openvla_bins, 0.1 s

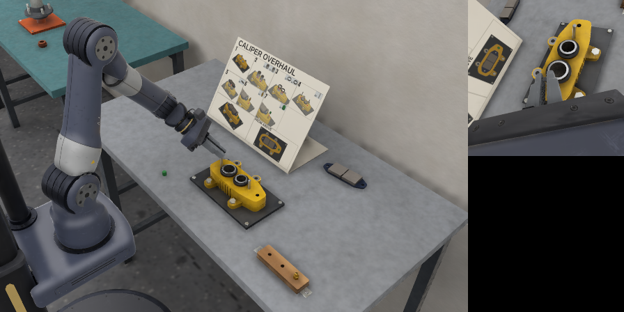R -40 -11 1468, 74 61 28, -24 63 -73, 6. Base. Camera 1043, 0 -76 -64

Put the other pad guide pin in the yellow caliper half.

128 130 129 128 128 128 1 128 128 128
